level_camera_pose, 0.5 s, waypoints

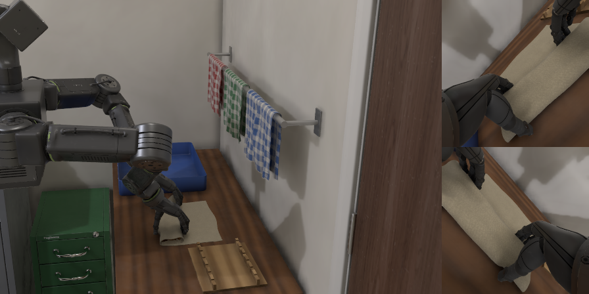R -139 763 1422, -4 100 -1, 95 4 32, 70, tips 12 -1 105, 18 81 106, 3 81 105, -11 80 102, -24 81 89. L -167 763 1584, -4 100 0, -100 -4 -9, 71, tips 12 3 104, 18 -81 105, 3 -81 105, -11 -81 102, -23 -79 90. Base. Camera 781, 1 33 94, 100 -2 0
R465691605496600499595504532070t500500500i500500500m500500500r500500500l500500500 L458691646496600500400496491071t500500500i500500500m500500500r500500500l500500500 B500500500

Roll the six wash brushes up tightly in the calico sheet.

R465692606505600502595495532070t500499500i500499499m500500499r500501500 L458692646506600500401506491071i500501500r500501500l499497499
